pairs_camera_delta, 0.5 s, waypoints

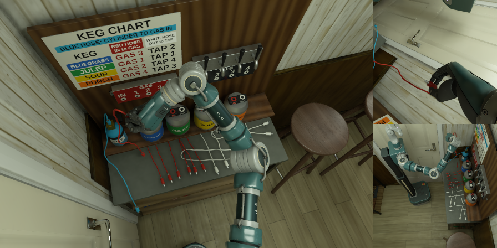R -161 -22 754, -84 -4 54, -19 96 -22, 11, tips 16 35 124, 24 61 125, 6 60 124, -10 44 55, -22 42 51. Base. Camera 2057, 0 -42 -91

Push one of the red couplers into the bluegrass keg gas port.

position x=+0 y=+0 z=+0 grip=-11 thumb thumb_x=+1 thumb_y=+16 thumb_z=-6 index index_x=-1 index_y=-7 index_z=-2 middle middle_x=-1 middle_y=-8 middle_z=-4 ring ring_x=+0 ring_y=-1 ring_z=+0 little little_x=+0 little_y=+0 little_z=+0 | base forward=+0 left=+0 turn_left=+0.0
